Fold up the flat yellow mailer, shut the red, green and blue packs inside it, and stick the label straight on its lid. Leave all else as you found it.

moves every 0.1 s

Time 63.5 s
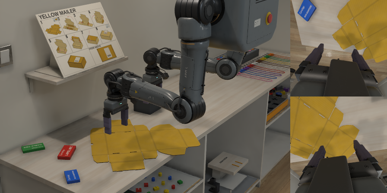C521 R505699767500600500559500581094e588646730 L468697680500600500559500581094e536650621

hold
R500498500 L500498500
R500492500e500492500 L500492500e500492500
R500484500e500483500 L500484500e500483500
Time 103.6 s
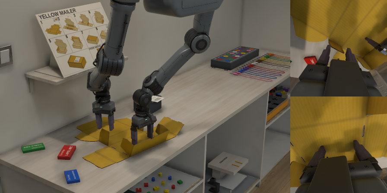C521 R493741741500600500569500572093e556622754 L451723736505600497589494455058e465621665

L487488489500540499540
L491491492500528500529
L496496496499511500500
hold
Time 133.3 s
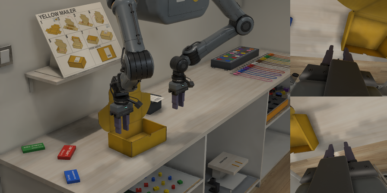C521 R537711772500600500567500574035e612612796 L472710703500600500567500574035e492613626

hold
hold
hold
L496501500501501500540
L477505502503507501540
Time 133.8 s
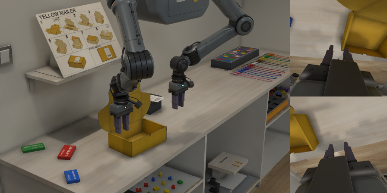C521 R537711772500600500567500574035e612612796 L472710703500600500568500574035e493613626

L456510503506514502540
L446511503508518503540
L446511502509521503540
L446511503510523504531e470512505
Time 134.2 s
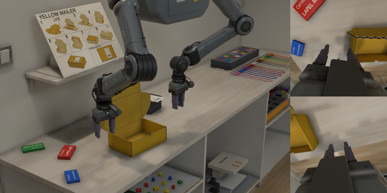C521 R537711772500600500567500574035e612612796 L453715703497599510582497557060e493617631

L446511503511523504500e458510502
L446511503510523503500
L446511503510523503500
L446510504511523504500
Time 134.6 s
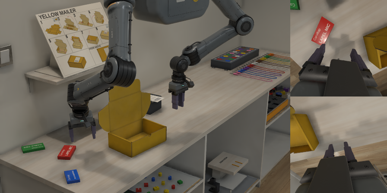C521 R537711772500600500567501574035e612612796 L429720704498597526597495524084e473621632

R500500500 L449511503510522504500
L463514505508518503500
L478516507506513502500
L492511504503507501500
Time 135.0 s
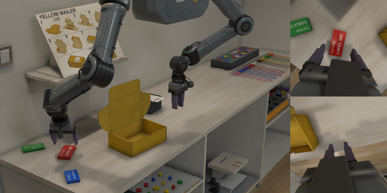C521 R536711772499600500567501574035e612612796 L410725706503592539600500493084e455622638

hold
L500501499
hold
L500500501
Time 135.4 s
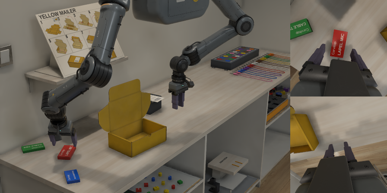C521 R537711772500600500567500574035e612612796 L408727706504591541599500489084e454622639

hold
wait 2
L500499500
hold
L500500499
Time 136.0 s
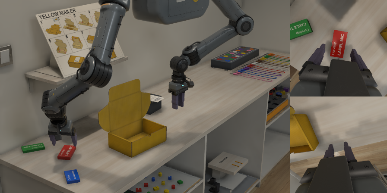C521 R537711772500600500567500574035e612612796 L408727706504591541599500489084e454622638

hold
hold
L501510504500500500490
L501519509
L502522512
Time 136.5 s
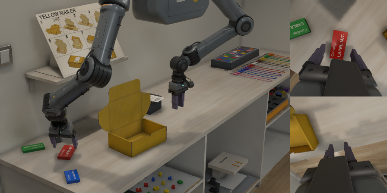C521 R537711772500600500567500574035e612612796 L409731708504591541599500489084e453624642

L501522510
L501518507
L501512505500500500488
L501506503
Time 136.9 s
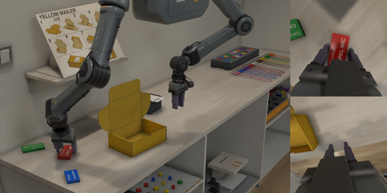C521 R537711772500600500567500574035e612612796 L409739712504591541599500489067e452627649

hold
hold
hold
L500500499500500500495
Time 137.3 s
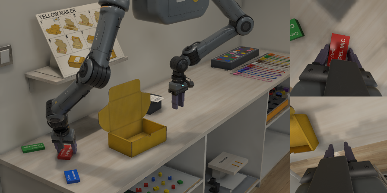C521 R537711772500600500567500574035e612612796 L409740712504591541599500489057e452627649

hold
L500500500500500500495
hold
hold
L500500500500500500495
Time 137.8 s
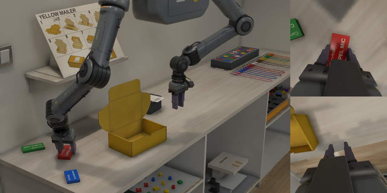C521 R537711772500600500567500574035e612612796 L409740712504591541599500489055e452627649

L501488497500498500500
L503466490500495500500
L513458479500491500500e530484459
L527466470500487500500e543482458
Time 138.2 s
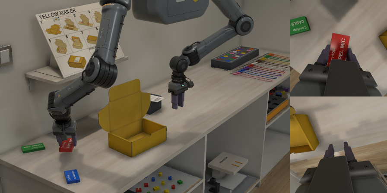C521 R536711772500600500567501574035e612612796 L412728707501591540600500497054e459623638

L537475465500485500500e550478460
L540479463501485500500
L542481468501484500500
L547483477500484500500
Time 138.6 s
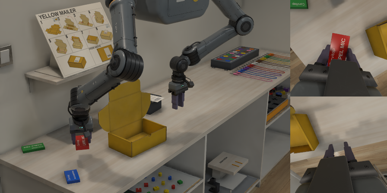C521 R537711772500600500567501574035e612612796 L432717691490591539597500523054e482612623

L550487495500485500500
L548492517500485500500
L545497533500484500500
L543499540500484500500
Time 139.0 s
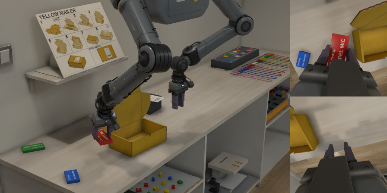C521 R537711772500600500567500574035e612612796 L452714700481591536589500546054e506607626

L541500541500485500500
L540500541500485500500e545501541
L540500541500485500500
L541500542500485500500e531500540
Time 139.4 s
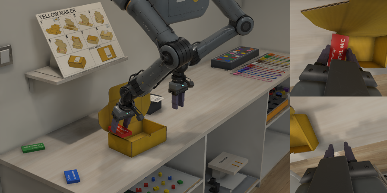C521 R537711772500600500567500574035e612612796 L470714719474591531576500565054e526607644

L534503535500487501500e512505526
L522508523500492501500e496510512
L511509510500496500500e492510505
L503505503
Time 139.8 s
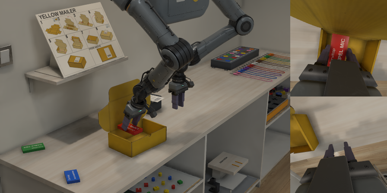C521 R537711772500600500567500574035e612612796 L479717728470591528568500573054e527610652

hold
hold
hold
hold
L500512500
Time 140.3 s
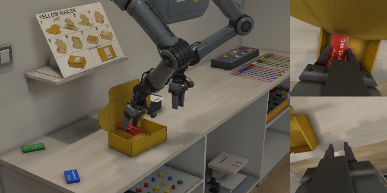C521 R537711772500600500567500574035e612612796 L479717728470591528569500573054e527610652

L500525499
L499529500e486515507
L500529499e480517503
L499528499e481516504
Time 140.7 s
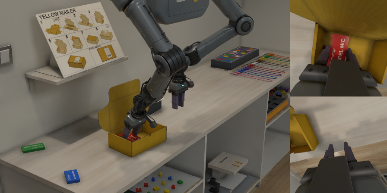C521 R537711772500600500567500574035e612612796 L479729728470591528568500573054e521616654

L499527499e486513509
L500519500e492508508
L501510500500500500514
L501504499
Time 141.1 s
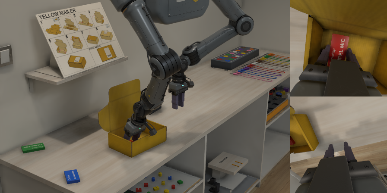C521 R537711772500600500567500574035e612612796 L478737728470591528568500573054e516621657

hold
hold
L499497500
L500482499
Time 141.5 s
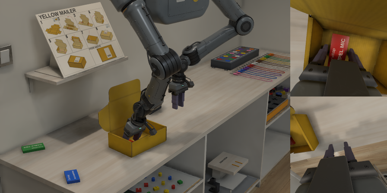C521 R537711772500600500567500574035e612612796 L478736728470591528568500573068e516620657

L502465498
L503456498
L499457496500499500520
L482473481500497501500
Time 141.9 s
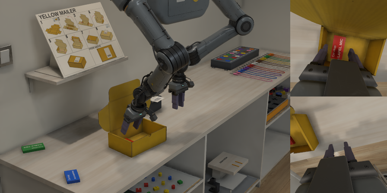C521 R537711772500600500567500574035e612612796 L478719726470591528568500574068e523613649

L465491464501495502500
L456499456501492503500
L456500456501490504500
L458500458502489505500
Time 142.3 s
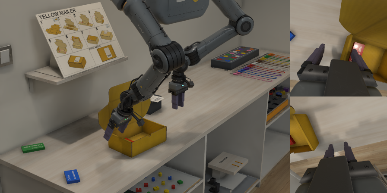C521 R537711772500600500567501574035e612612796 L462718709463590525559502581088e519609639

L457500456502488505500
L457500456502488505500
L457500457501488505500
L455501460501488505500
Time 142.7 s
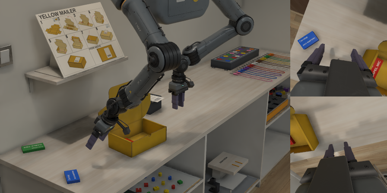C521 R537711772500600500567501574035e612612796 L441718687451585518541504591088e514607633

L452501469502488505500
L448503489502488505500
L447505511501488504500
L450506530501488504500
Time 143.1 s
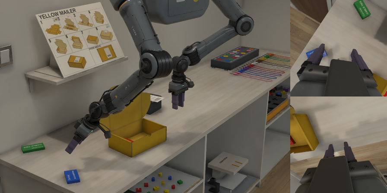C521 R537711772500600500567500574035e612612796 L418720684443581511524504597088e507615637

L455507540501488505500
L458507543501488505500
L458506543501488504500
L457506543501488504500
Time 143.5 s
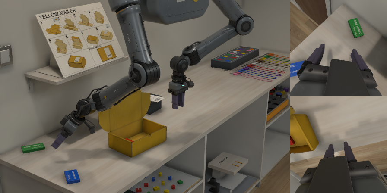C521 R537711772500600500567500574035e612612796 L398723703436577501505503600088e497630658

L456507543502488505500
L457507543502488505500
L459507540501489504500
L465509529500493503500
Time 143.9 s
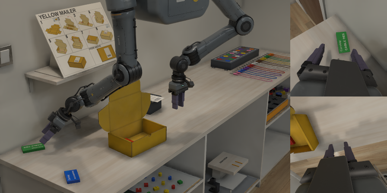C521 R537711772500600500567500574035e612612796 L379726721431572492488500599088e480636683

L473511517500497501500
L486508505500499500500
L496502501
L501501500
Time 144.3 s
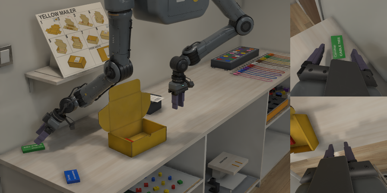C521 R537711772500600500567500574035e612612796 L374729723431572490486500599088e471636691

hold
L498501500500500500490
L493507499
L487514498
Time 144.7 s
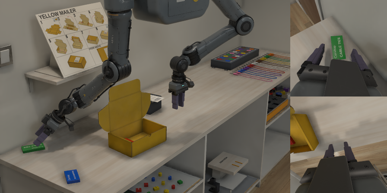C521 R537711772500600500567500574035e612612796 L373730723431572490486500599088e469636692

L483517498
L484517498500501500486
L488514499
L492510499
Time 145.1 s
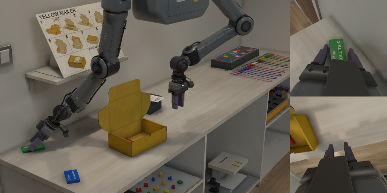C521 R537711772500600500567501574035e612612796 L366738722431572491487500599066e457634697

L495505499
L498502499
hold
L501500501500500500489
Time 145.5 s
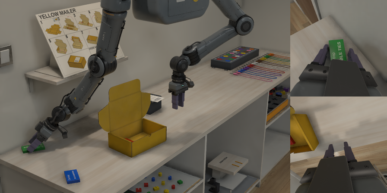C521 R537711772500600500567500574035e612612796 L365739722431572491487500599066e454633699

hold
hold
hold
hold
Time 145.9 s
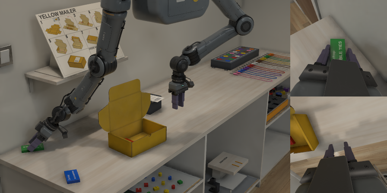C521 R537711772500600500567500574035e612612796 L365739722431572491487500599055e454633699

hold
hold
hold
L500500500500500500495
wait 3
L500500500500500500495
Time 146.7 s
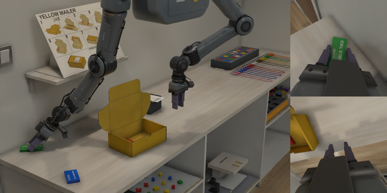C521 R537711772500600500567500574035e612612796 L365739722431572491487500599050e454633699

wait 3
L500500500500500500495
hold
L503494499500501500500
L508483497500503500500
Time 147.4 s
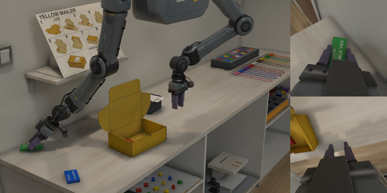C521 R537711772500600500567500574035e612612796 L365737722431572492488500599048e456634697

L514476494500505500500
L515473493500506500500e534507462
L522477483500512500500e535503446
L533483469500521500500
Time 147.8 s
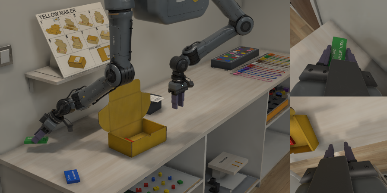C521 R537711772500600500567500574035e612612796 L372727718431572499499501600048e473637679

L543488457501527501500
L544489456501529501500
L543488458501529500500
L543488458500529500500
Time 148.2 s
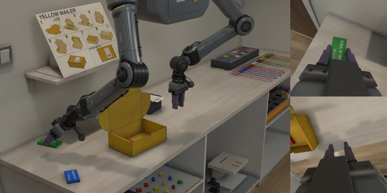C521 R537711772500600500567501574035e612612796 L394720698438572531545501589048e486627644

L544489457500529500500
L543490457501529499500
L543489458501529499500
L545489460500529500500
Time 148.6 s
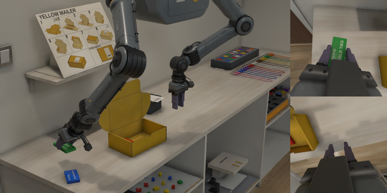C521 R537711772500600500567501574035e612612796 L414715680457572554579500562048e485608619

L550491475500529500500
L554493496501528500500
L551496518501528500500
L547499534500528499500
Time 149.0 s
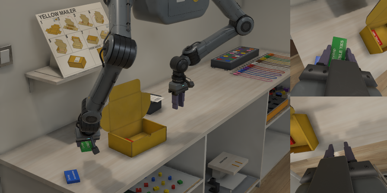C521 R537711772500600500567500574035e612612796 L435713680480572567596500528048e478596609

L543500542499528500500
L542500544500528500500
L543500544500528499500
L542500544500529500500
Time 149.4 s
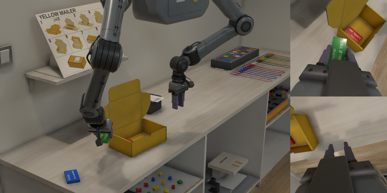C521 R537711772500600500567500574035e612612796 L456713701514572568598500480048e466600612

L542500544500529500500
L542500544500528500500
L542499544500528500500
L542500544499527499500
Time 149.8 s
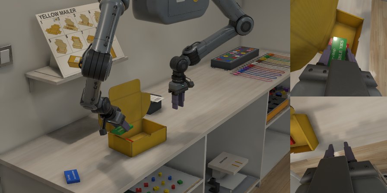C521 R537711772500600500567500574035e612612796 L472713719538572558583501445048e457612624

L533504536499519499500
L522509524
L512509511500501500500
hold
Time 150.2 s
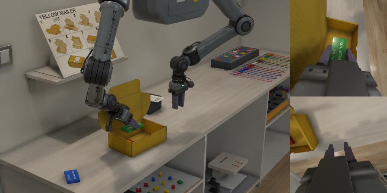C521 R537711772500600500567500574035e612612796 L483716730548572550573500431048e456621635

hold
hold
L499512500
L499525499
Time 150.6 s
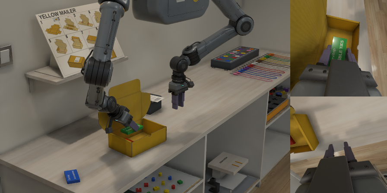C521 R537711772500600500567500574035e612612796 L483720730548572550573500432048e457622636

L499532500
L499534500
L499527500
L500517500500500500514
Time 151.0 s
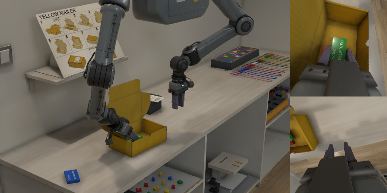C521 R537711772500600500567500574035e612612796 L482732730548572551573500432048e458627644

L500509500
hold
hold
hold
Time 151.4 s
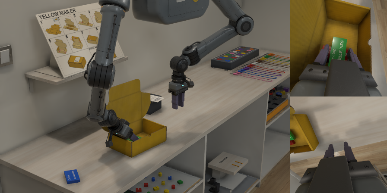C521 R537711772500600500567500574035e612612796 L482734730548572551573500432062e458627646

hold
L500497499
L500484499
L501469499
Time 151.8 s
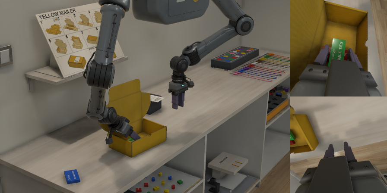C521 R537711772500600500567500574035e612612796 L483729730548572551573500432062e458626644

L502463498
L499465495499499500518
L485480481496495501500
L469496465493490502500
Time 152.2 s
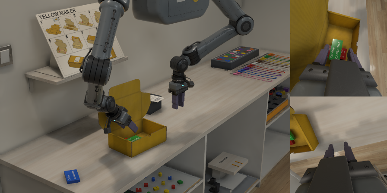C521 R537711772500600500567500574035e612612796 L478717724544575550577498436069e456619633

L462504457490486503500
L462505457487483503500e501478475
L462505458486481503500
L462504458486481504500
